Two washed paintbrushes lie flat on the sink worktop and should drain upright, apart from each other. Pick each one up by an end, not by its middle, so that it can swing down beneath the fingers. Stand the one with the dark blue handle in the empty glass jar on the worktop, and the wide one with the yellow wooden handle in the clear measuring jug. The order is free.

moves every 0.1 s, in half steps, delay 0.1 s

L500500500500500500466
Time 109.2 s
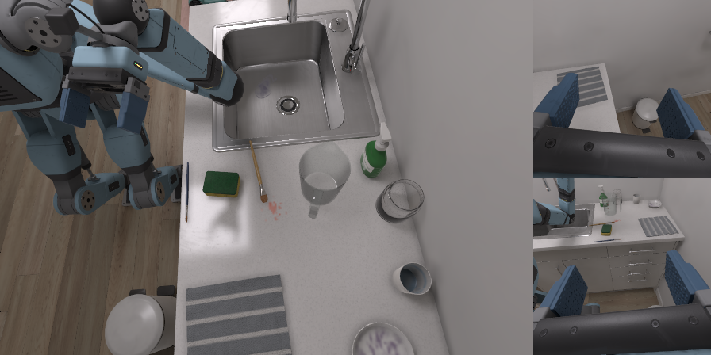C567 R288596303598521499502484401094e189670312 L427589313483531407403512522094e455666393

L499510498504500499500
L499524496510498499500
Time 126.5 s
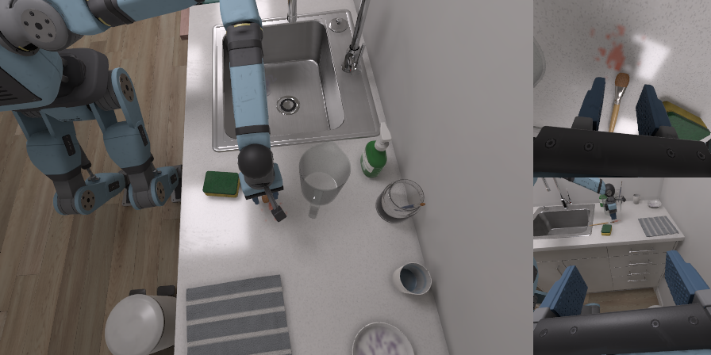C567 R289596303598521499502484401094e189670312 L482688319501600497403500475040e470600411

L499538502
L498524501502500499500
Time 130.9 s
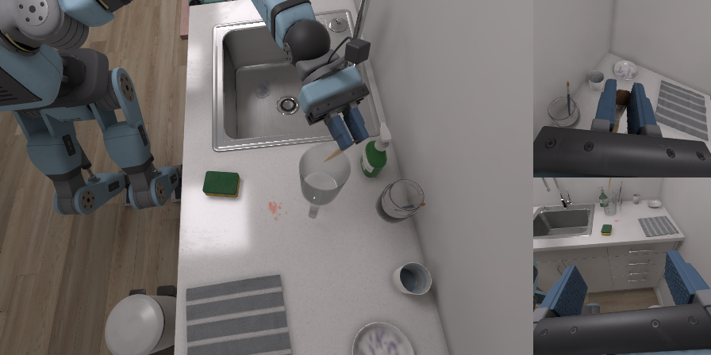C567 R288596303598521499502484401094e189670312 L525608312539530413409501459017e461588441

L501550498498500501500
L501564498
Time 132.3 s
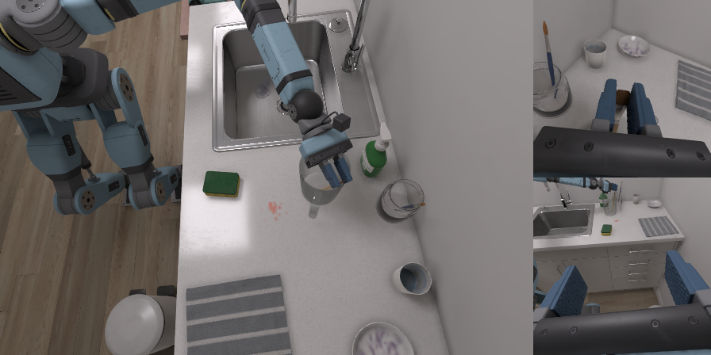C567 R288596303598521499502484401094e189670312 L526648311539528412409500459017e465606437

L500498500500500500540
L500500500500500500540
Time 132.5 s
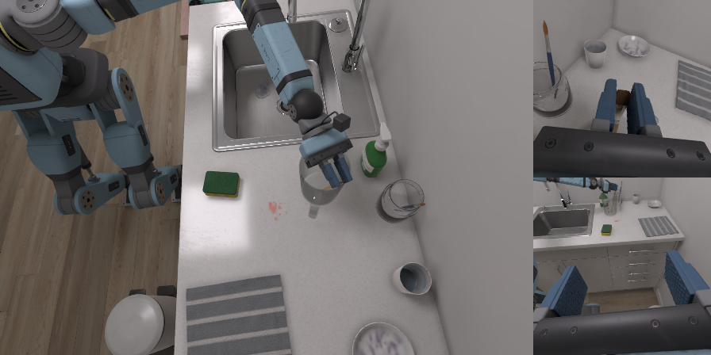C567 R288596303598521499502484401094e189670312 L526648311539528412409500459017e465606437

L500500500500500500540
L500500500500500500540
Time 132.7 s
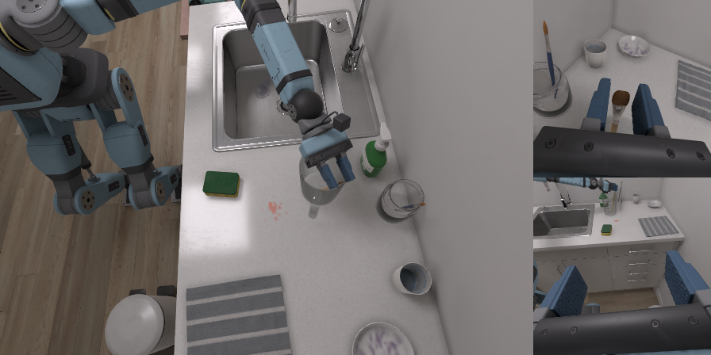C567 R288596303598521499502484401094e189670312 L526648311539528412409500459050e465606437

L500500500500500500525
hold
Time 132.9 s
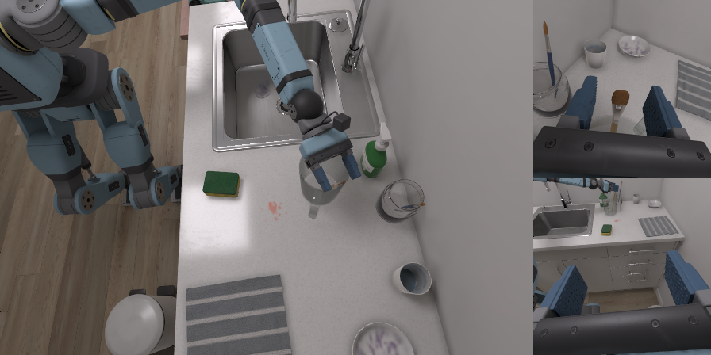C567 R288596303598521499502484401094e189670312 L526648311539528412409500459069e465606437

hold
hold
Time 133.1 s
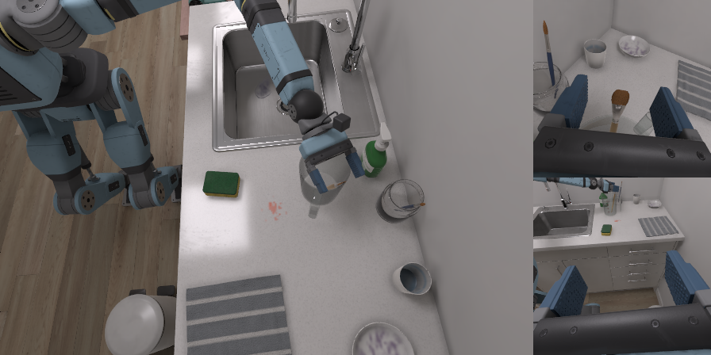C567 R288596303598521499502484401094e189670312 L526648311539528412409500459075e465606437

L499498502
L493490512
L488482526
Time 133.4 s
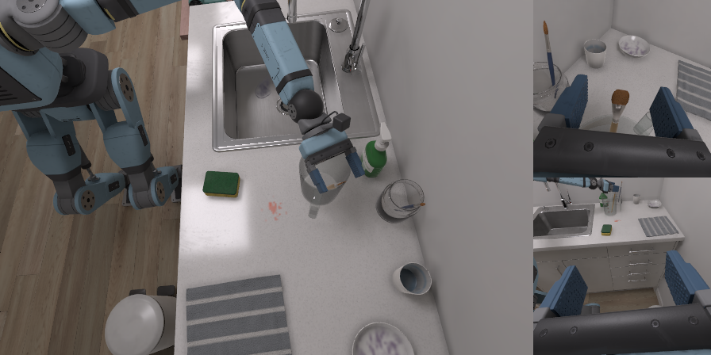C567 R289596303598521499502484401094e189670312 L526647312539528412409500459075e465604438

L482472542
L475464554
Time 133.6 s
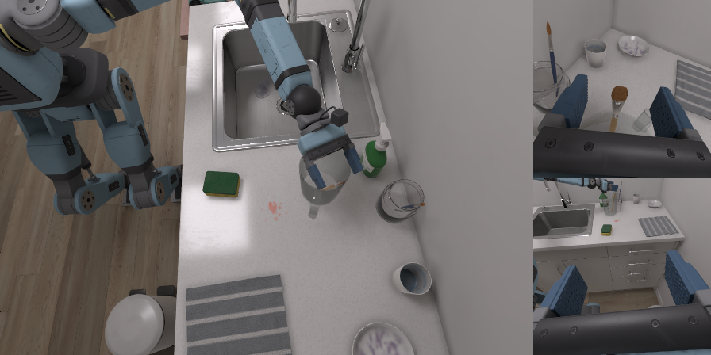C567 R288596303598521499502484401094e189670312 L524645315539528412409500459075e463601443

L472454566
L469448571
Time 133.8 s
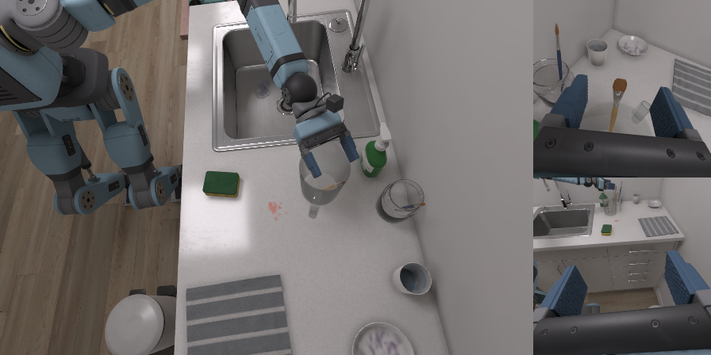C567 R289596303598521499502484401094e189670312 L521641322539528412409500459075e459598450

L470450566
L473456555
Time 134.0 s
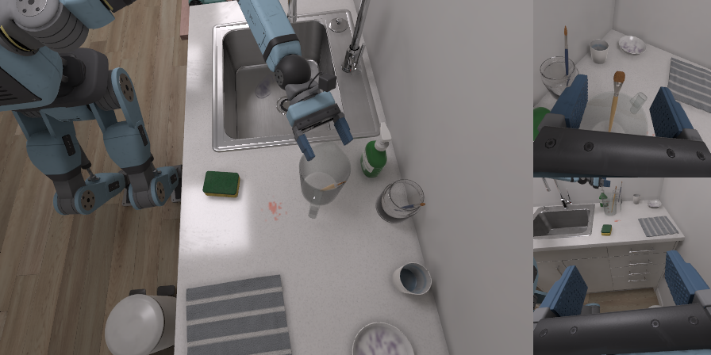C567 R288596303598521499502484401094e189670312 L518635330539528412409500459075e454596458

L481468543
L488476530
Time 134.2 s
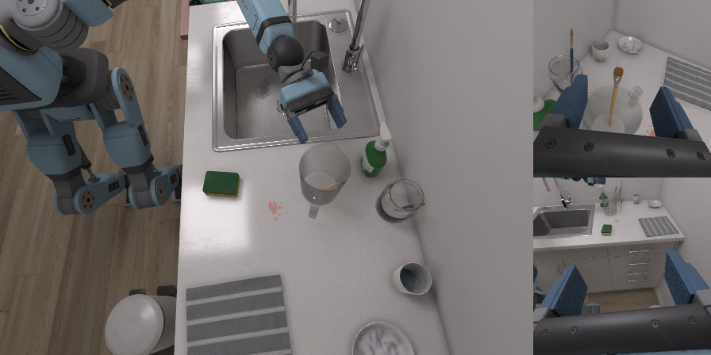C567 R288596303598521499502484401094e189670312 L515630336539528412409500459075e450595463

L494488514
L499496502
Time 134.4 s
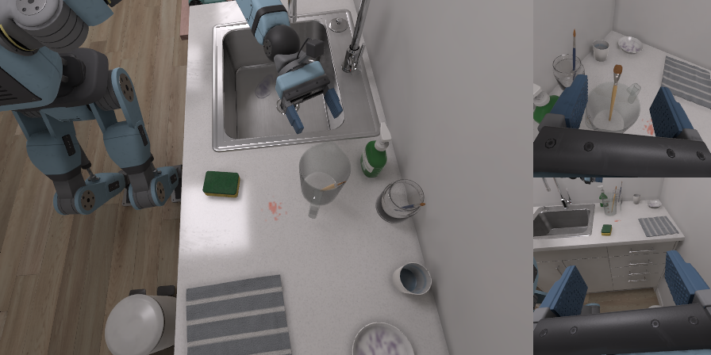C567 R288596303598521499502484401094e189670312 L514628339539528412409500459075e449596465

hold
hold
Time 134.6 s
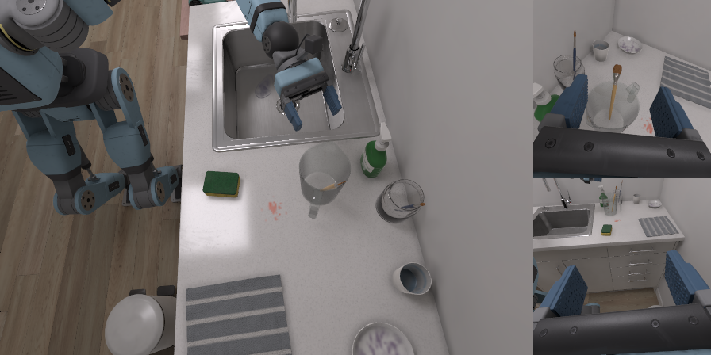C567 R288596303598521499502484401094e189670312 L514628339539528412409500459075e449596465

hold
hold
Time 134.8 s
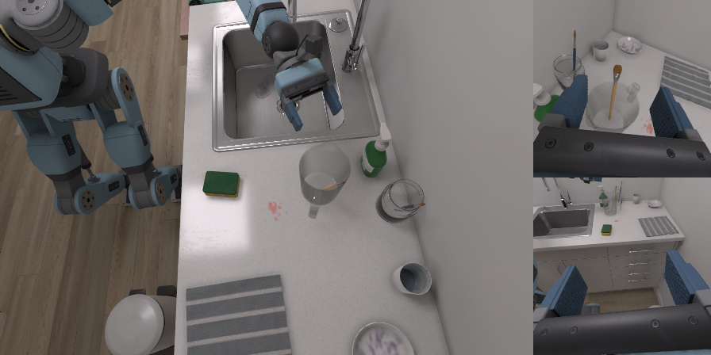C567 R288596303598521499502484401094e189670312 L514628339539528412409500459075e449596465

hold
hold
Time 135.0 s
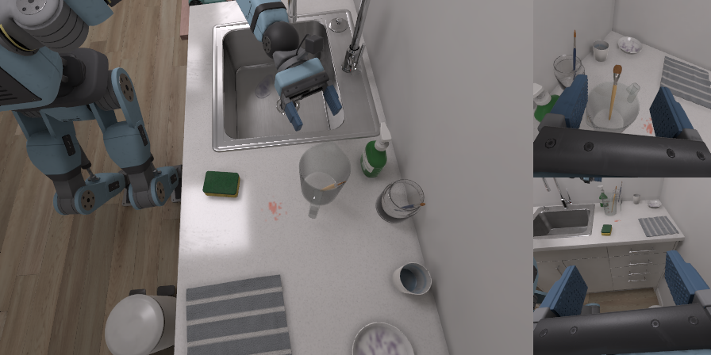C567 R288596303598521499502484401094e189670312 L514628339539528412409500459075e449596465

hold
hold
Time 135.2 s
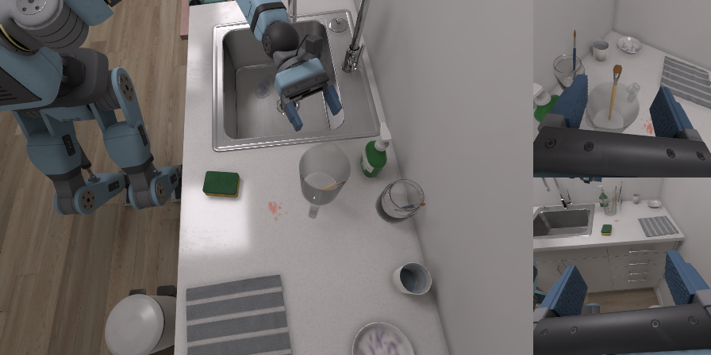C567 R288596303598521499502484401094e189670312 L514628339539528412409500459075e449596465

hold
hold
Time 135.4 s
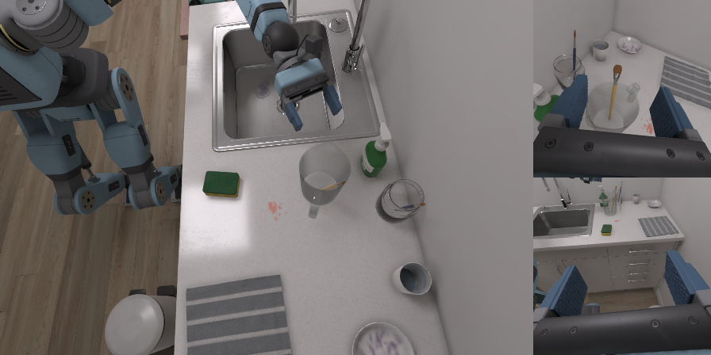C567 R288596303598521499502484401094e189670312 L514628339539528412409500459075e449596465

done
